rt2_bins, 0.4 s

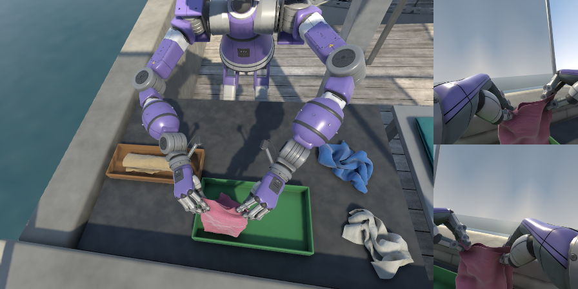R 753 -52 985, 46 58 -67, 82 1 57, 0, tips 14 40 125, 20 51 126, 4 50 125, -12 47 122. L 751 56 988, 44 -63 -64, -82 1 -57, 0, tips 14 -39 125, 23 -50 126, 5 -50 126, -13 -47 121. Base. Camera 934 79 1647, -51 -17 -85, -14 98 -11

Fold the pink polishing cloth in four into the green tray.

0 144 128 108 127 118 124 255 128 128 128 128 128 128 128 128 128 128 128 128 145 128 108 128 119 129 255 128 128 128 128 128 128 128 128 128 128 128 128 128 128 128
